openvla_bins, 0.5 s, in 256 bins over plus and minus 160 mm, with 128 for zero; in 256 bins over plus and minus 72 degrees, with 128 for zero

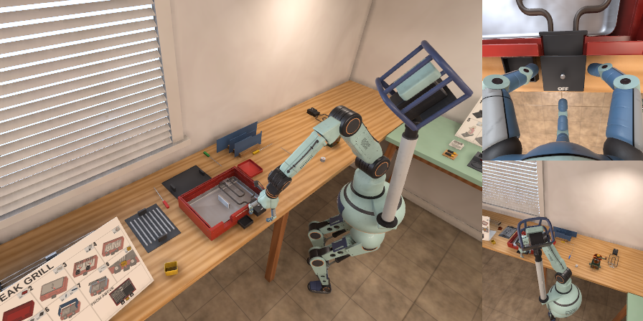R 95 238 1363, -24 65 72, 96 3 29, 82, tips 0 -50 146, 44 26 147, -40 23 146. Base. Camera 1103, 4 -77 -64

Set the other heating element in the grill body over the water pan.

129 122 122 128 128 128 144 128 128 128 128 128 128 128 128 128 128 128 128
